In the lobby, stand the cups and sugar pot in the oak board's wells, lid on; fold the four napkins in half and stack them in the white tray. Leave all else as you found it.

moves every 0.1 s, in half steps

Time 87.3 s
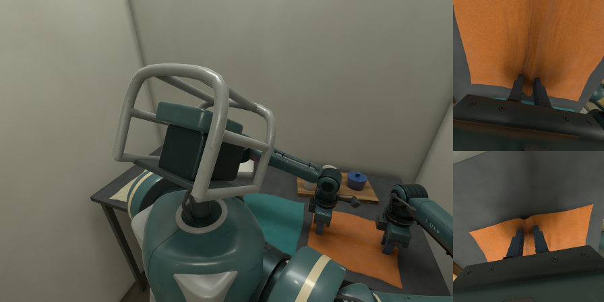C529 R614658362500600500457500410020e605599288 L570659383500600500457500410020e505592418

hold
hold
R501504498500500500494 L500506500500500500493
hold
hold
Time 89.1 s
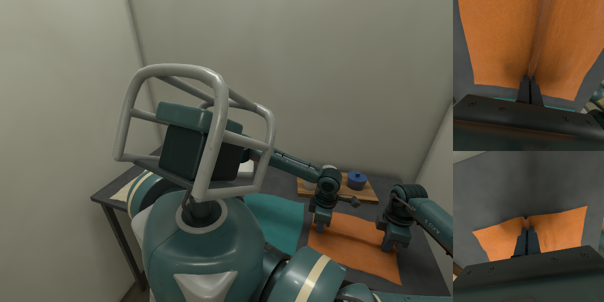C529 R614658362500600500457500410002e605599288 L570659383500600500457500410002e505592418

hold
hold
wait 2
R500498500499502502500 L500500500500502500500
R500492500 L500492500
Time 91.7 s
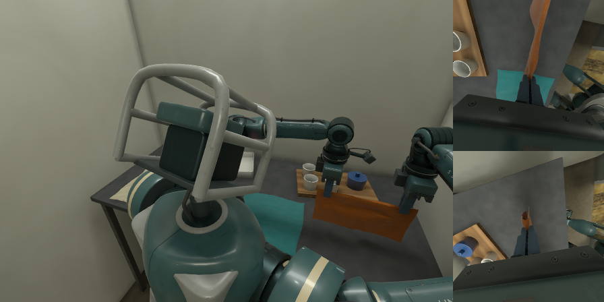C529 R614617362500600500456500410002e603585292 L570618383500600500456500410002e502573413

hold
hold
hold
R502502501
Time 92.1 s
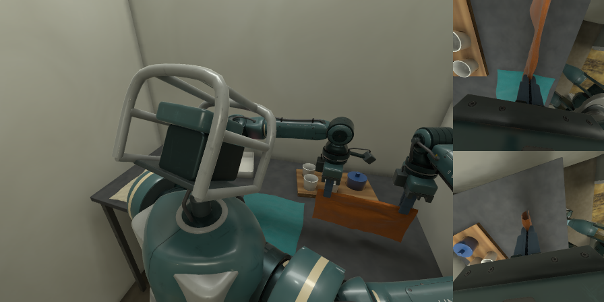C529 R614617362500600500456500410002e603585292 L570618383500600500456500410002e502573413

hold
hold
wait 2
B501502507
B502507519
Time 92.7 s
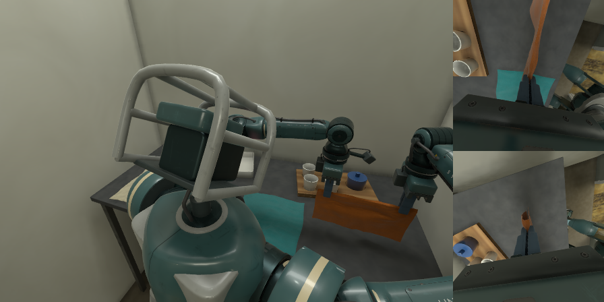C529 R614617363500600500457500410002e604585293 L570618384500600500457500410002e501573413

B502512534
B503517547
B504521559
B504525567
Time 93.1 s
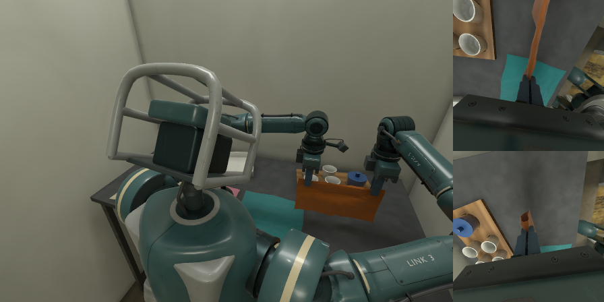C529 R604617386500600500469500405002e602585315 L557618401501600500469500405002e485573421

B504526573
B504527574
B504526573
B504525569
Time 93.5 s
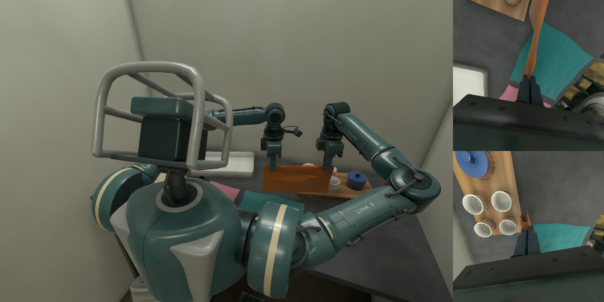C529 R580617421500600500490500401002e594585351 L531618425501600500490500401002e457573429

B503522562
L501500498501500503500 B503518551
B503513539
B502508525
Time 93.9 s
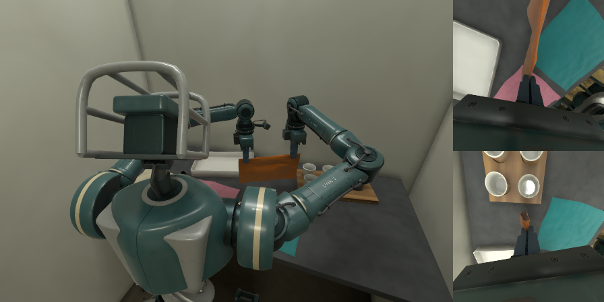C529 R558617442500600500506500400002e583585375 L509618439500600500506500400002e436573431

R503500499
hold
hold
hold
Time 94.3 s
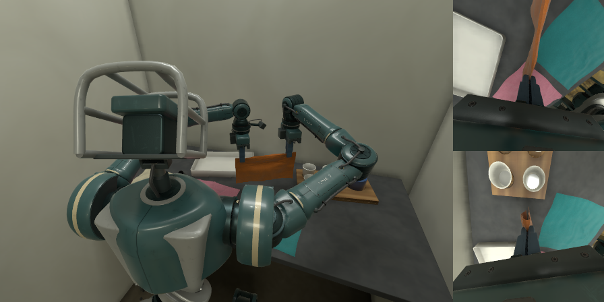C529 R556617444500600500507500400002e582585377 L507618440500600500507500400002e434573430

hold
hold
hold
hold
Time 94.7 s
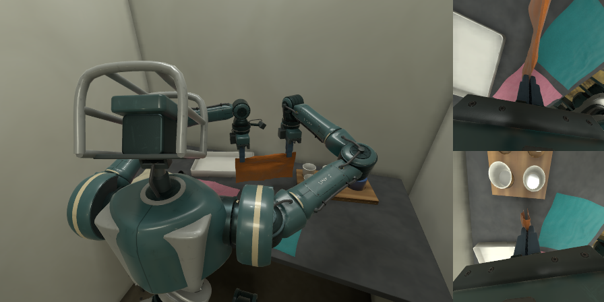C529 R556617444500600500507500400002e582585377 L507618440500600500507500400002e434573430

hold
hold
hold
hold
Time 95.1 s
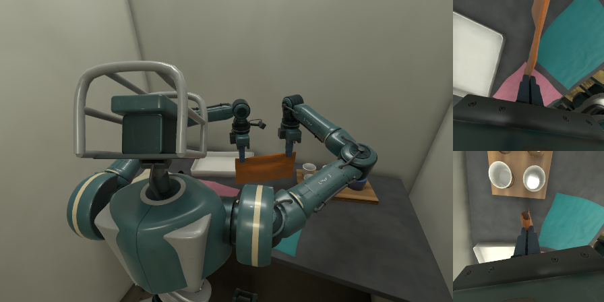C529 R556617444500600500507500400002e582585377 L507618440500600500507500400002e434573430

R494500508 L494500508502500501500
R488498519503500499500 L489500521
R476498535507502499500 L475500542504502500500
R466498548509504500500 L466500557509504500500
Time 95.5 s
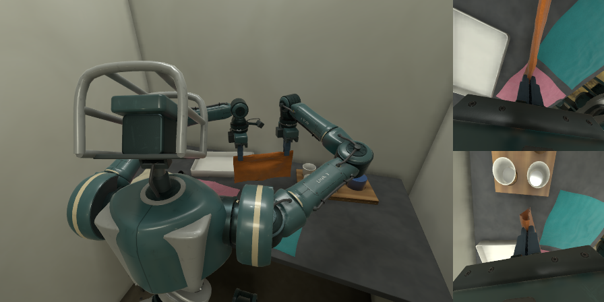C529 R553617448500600502507502400002e580584380 L505618444500600502507502400002e431573432

R459500559511504500500 L460498567512506499500
R458498560511506500500 L458498571511506500500
R458498562511506500500 L457498573511504500500
R456498561511506500500 L457498573511504500500e466496507
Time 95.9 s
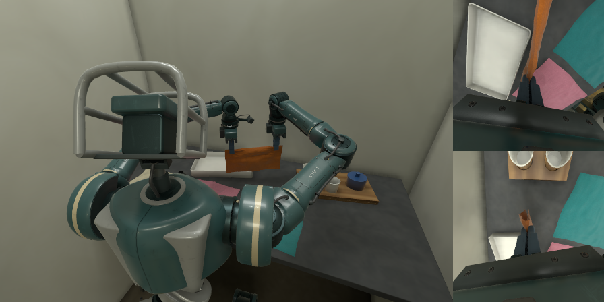C529 R544617460501600509503509400002e573583390 L496618459500600510503510401002e424574435

R456498561513504499500 L455498572511506500500
R456498561513504499500 L456496570511506500500
R458498562511506500500 L458498571512506499500
R458498562511506500500 L459498574512506499500
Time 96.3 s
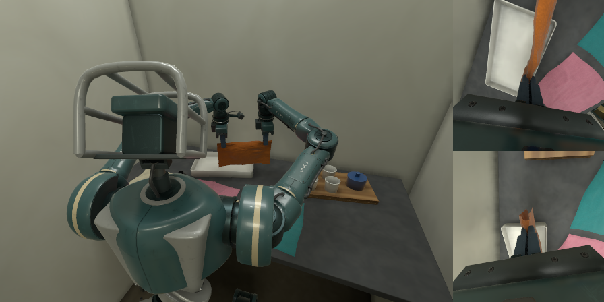C529 R535616474501599517499517401002e564582399 L487618474501598517498517402002e417574436

R456498561511506500500 L457498573511506500500
R456498561512506499500 L458496571511506500500
R458500562513506499500 L458496571511506500500
R458500560513504501500 L458496571511504500500e486502503
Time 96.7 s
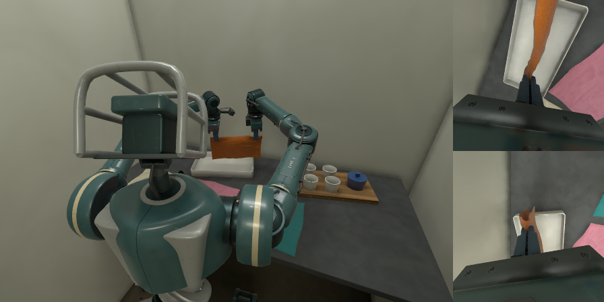C529 R526616487503597525494525403002e553582407 L477617490502597524494525403002e413576438

R458500560511504500500 L460498572511504500500e489500500
R457498560512506499500 L461498570513506499500
R459502554512506499500 L461500564512506499500
R465508546511504500500 L466506553511504500500
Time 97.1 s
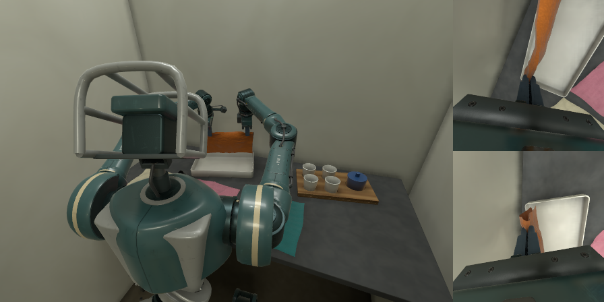C529 R518615498504595531491531405002e539582413 L470617503503595531491532406002e411577438

R474518530511504500500 L476516535511504500500
R482524516512504499500 L484524521512504499500
R487528505512502499500 L487528510510502498500
R490528502509500500500 L491528505509502500500
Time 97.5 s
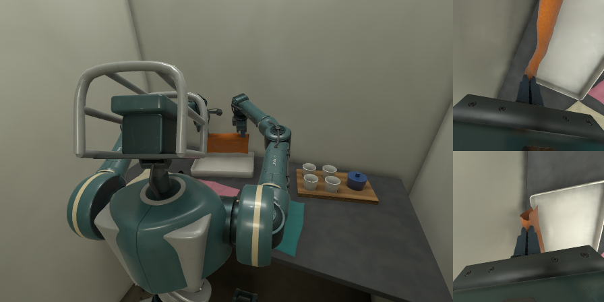C529 R513620504505592539489539409002e537585414 L465621510505592539489539409002e406580440

R494522499506500501500 L494522504
R496514500 L495514502503500499500
R497506501502502501500 L498506499503500499500
hold
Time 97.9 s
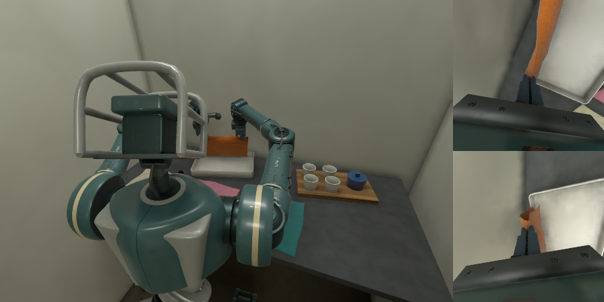C529 R512624504505591542488542410002e540586414 L464625510505591542488542410002e403581440

hold
hold
hold
hold
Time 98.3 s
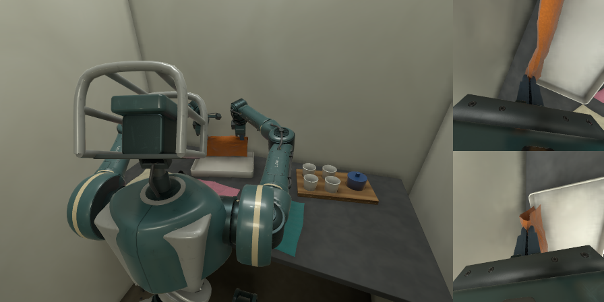C529 R512624504505591542488542410002e540586414 L464625510505591542488542410002e403581440

R501498498
hold
hold
hold
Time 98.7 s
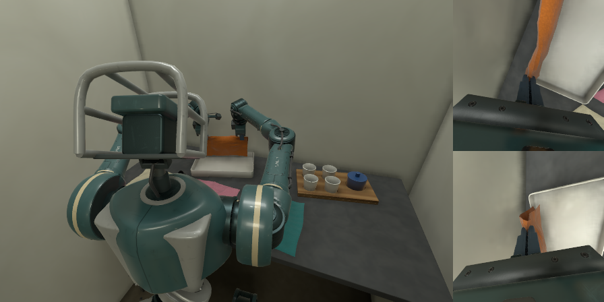C529 R512623504505591542488542410002e540586414 L464625510505591542488542410002e403581440

hold
hold
hold
hold
